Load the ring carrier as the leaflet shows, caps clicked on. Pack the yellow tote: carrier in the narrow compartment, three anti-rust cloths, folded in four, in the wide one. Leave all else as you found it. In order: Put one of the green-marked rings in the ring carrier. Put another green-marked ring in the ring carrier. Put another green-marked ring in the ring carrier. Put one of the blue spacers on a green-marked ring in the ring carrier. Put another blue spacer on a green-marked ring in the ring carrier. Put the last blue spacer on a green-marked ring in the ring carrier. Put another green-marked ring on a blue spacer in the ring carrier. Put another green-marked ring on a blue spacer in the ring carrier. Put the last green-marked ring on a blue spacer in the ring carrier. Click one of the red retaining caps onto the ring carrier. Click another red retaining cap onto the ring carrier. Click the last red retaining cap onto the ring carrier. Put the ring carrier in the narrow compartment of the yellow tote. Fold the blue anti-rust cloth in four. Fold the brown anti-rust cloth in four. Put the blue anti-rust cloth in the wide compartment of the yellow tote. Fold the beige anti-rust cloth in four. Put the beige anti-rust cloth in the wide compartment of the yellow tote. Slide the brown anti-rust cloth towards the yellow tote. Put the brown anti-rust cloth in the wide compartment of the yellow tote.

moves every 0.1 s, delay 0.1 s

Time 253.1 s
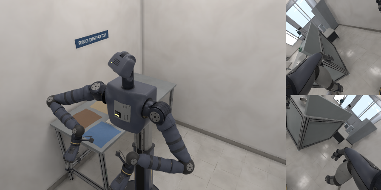C531 R399757456500600500465500406059t515509624i524584626m506584625r490540566l479540559e351690535 L469757412500600500570500571091t515506625i522399626m505401626r489449608l479459589e562734438

Lr500466506l495450505
Lr501485498l499475494
Lr500491498l500490495
Rt500499500i500502500
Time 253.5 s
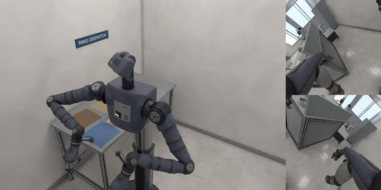C531 R399757456500600500465500406059t515509624i524584626m506584625r490540566l479540559e351690535 L469757412500600500570500571096t515512623i521394624m504394625r488398622l472400604e562734438

Rt500495501i499507501m500504501r500499505l500499502
Rt500487501i498514501m499511501r499501525l501497514
Rt500482499i497518499m498517500r498526550l499509538
Rt500485498m498517499r497557549l495541546
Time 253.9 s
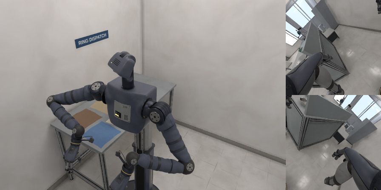C531 R399757456500600500465500406079t515500625i523596627m506592626r489539583l480536569e351690535 L469757412500600500570500571096t515512623i521394624m504394625r488393621l472397603e562734438

Rt500491498i499507498r499558528l491561528
Rr499541505l495551505
Rr500518498l499526494
Rr500508498
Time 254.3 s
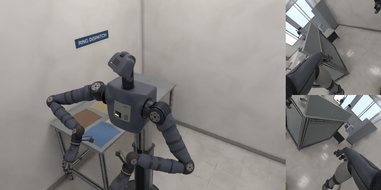C531 R399757456500600500465500406096t515488623i521606624m504606625r487602623l472598606e351690535 L469757412500600500570500571096t515512623i521394624m504394625r488393621l472397603e562734438

Rl500505497 B505500500
Rl499505497 B517500500
B530500500
B537500500
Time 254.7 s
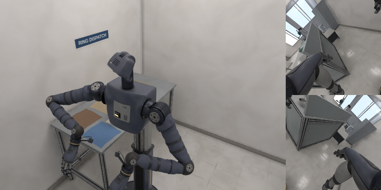C531 R397756454499600499465499406096t515488623i521606624m504606625r487607622l473601604e349690533 L467757410500600499570501571096t515512623i521394624m504394625r488393621l472397603e561734436

B533500500
B519500500
B507500498
B504500492
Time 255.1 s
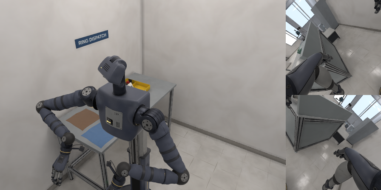C531 R388758440501600501465501406096t515488623i521606624m504606625r487607621l473601604e342690522 L458758396501600501570499571096t515512623i521394624m504394625r488393621l472397603e554734425

B507500485
B511500478
B516500471
L493504492 B521499465
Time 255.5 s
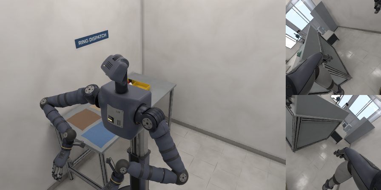C531 R386756446499600499461499408096t515488623i521606624m504606625r487607621l473601604e342690525 L454757399500600499573501568096t515512623i521394624m504394625r488393621l472397603e549734420

R496502497 B525499458
B528499453
R502498505 B530499448
B533498442
